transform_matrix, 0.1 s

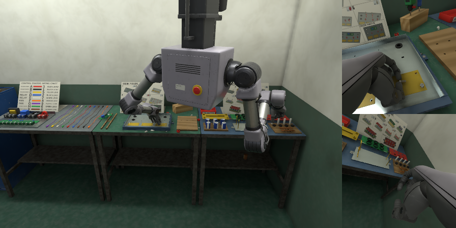R 461 -310 1007, 0 0 -100, 100 0 0, 11, tips 15 28 108, 22 65 109, 5 43 74, -11 40 66, -27 38 59. L 373 509 802, 15 -38 -92, -80 -59 11, 0, tips 16 -36 107, 22 -55 108, 5 -44 71, -11 -40 62, -27 -38 56. Base. Camera -905 -463 1599, 76 51 -40, 56 -83 -1
right matrix: 0.003 1.000 0.001 0.461 1.000 -0.003 -0.001 -0.310 -0.001 0.001 -1.000 1.007; gripper: 0.011; thumb: 0.015 0.028 0.108; index: 0.022 0.065 0.109; middle: 0.005 0.043 0.074; ring: -0.011 0.040 0.066; little: -0.027 0.038 0.059
left matrix: 0.583 -0.799 0.147 0.373 -0.715 -0.590 -0.376 0.509 0.387 0.114 -0.915 0.802; gripper: 0.000; thumb: 0.016 -0.036 0.107; index: 0.022 -0.055 0.108; middle: 0.005 -0.044 0.071; ring: -0.011 -0.040 0.062; little: -0.027 -0.038 0.056
base: 0.000 0.000 0.000

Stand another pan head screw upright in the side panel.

right matrix: 0.003 1.000 0.001 0.461 1.000 -0.003 -0.002 -0.310 -0.002 0.001 -1.000 1.007; thumb: 0.015 0.029 0.108; index: 0.022 0.064 0.109; middle: 0.005 0.044 0.074
left matrix: 0.584 -0.799 0.145 0.372 -0.713 -0.591 -0.377 0.508 0.387 0.117 -0.915 0.801; thumb: 0.016 -0.037 0.107; index: 0.022 -0.053 0.108; middle: 0.005 -0.044 0.068; ring: -0.011 -0.041 0.060; little: -0.027 -0.039 0.054
